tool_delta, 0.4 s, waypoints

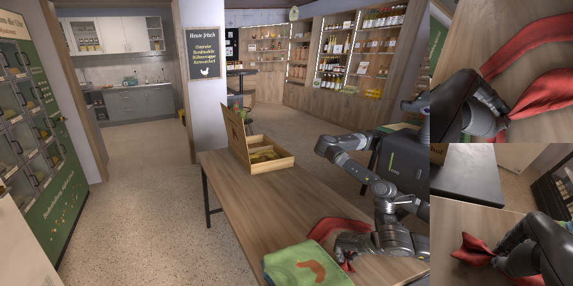R 619 724 534, 0 100 0, -25 0 -97, 0, tips 14 35 126, 20 50 126, 5 50 127, -13 48 122, -28 49 109. L 450 725 507, 0 100 0, 57 0 -82, 0, tips 11 -33 125, 19 -48 125, 4 -50 127, -13 -47 122, -28 -49 109. Base. Camera 1543, -2 42 91, 100 6 0

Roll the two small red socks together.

R494490465500500499500t503531487i500486495m500490495r500500500l501500500 L503489464500500500499t506470488i501513494m501509495r500499500l500500500 B500500500
